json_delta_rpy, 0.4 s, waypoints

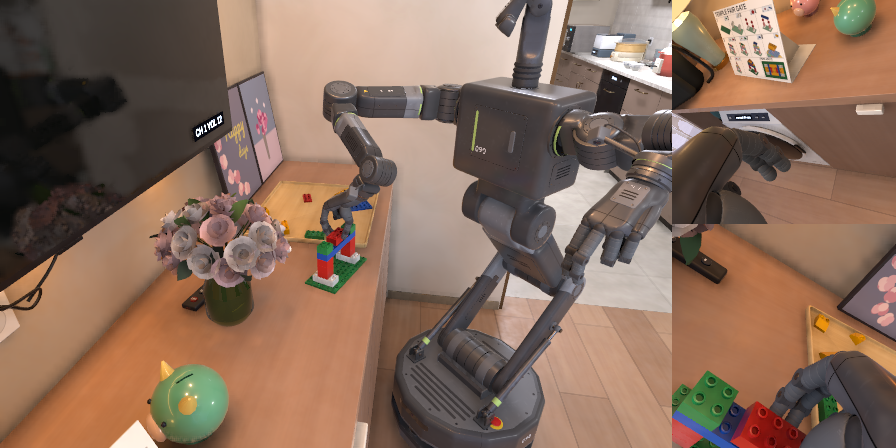R 446 -178 126, 2 0 -100, 48 -88 1, 25, tips 15 26 124, 23 66 125, 6 66 125, -10 43 55, -22 42 51. L 359 420 327, 0 0 -100, -100 0 0, 77, tips 15 0 124, 24 -93 126, 6 -93 125, -10 -40 66, -21 -39 60. Base. Camera 983 671 692, -47 -75 -47, -84 54 0

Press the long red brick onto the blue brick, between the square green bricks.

{"right": {"position": {"x": 0.5, "y": 2.1, "z": -2.5}, "grip": 0.11, "thumb": {"thumb_x": 4.3, "thumb_y": 32.5, "thumb_z": -13.2}, "index": {"index_x": -1.9, "index_y": -17.9, "index_z": -6.0}, "middle": {"middle_x": -0.4, "middle_y": -16.7, "middle_z": -6.9}, "ring": {"ring_x": 0.2, "ring_y": -0.1, "ring_z": 0.0}, "little": {"little_x": 0.6, "little_y": -0.5, "little_z": 0.8}}, "left": {"position": {"x": 0.3, "y": -0.2, "z": 0.0}, "grip": 0.80, "thumb": {"thumb_x": 0.1, "thumb_y": 0.4, "thumb_z": 0.0}, "index": {"index_x": 0.2, "index_y": -0.5, "index_z": 0.0}, "middle": {"middle_x": 0.0, "middle_y": -0.2, "middle_z": 0.0}, "ring": {"ring_x": 0.0, "ring_y": 0.0, "ring_z": -0.7}, "little": {"little_x": 0.4, "little_y": 0.0, "little_z": -0.3}}}
